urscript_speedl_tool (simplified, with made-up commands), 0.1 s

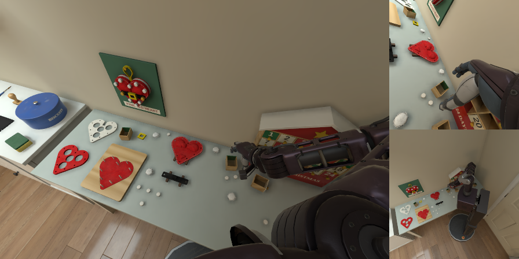R 158 567 306, -3 100 6, -29 -6 96, 70, tips 12 -2 105, 20 80 105, 5 80 105, -8 34 56, -18 33 50. Base. Head -26 52. Camera 1521, 0 78 62, 100 0 0

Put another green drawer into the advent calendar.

speedl(in_tool([-0.047, 0.154, 0.159, 0.13, -0.07, 0.92]), a=5)
rq_move(33)
set_thumb([0.000, 0.000, 0.000])
set_index([0.000, 0.000, 0.000])
set_middle([0.000, 0.000, 0.000])
set_ring([0.000, 0.000, 0.000])
set_little([0.000, 0.000, 0.000])
set_base([0.000, 0.000, 0.00])
set_head([0.00, 0.00])
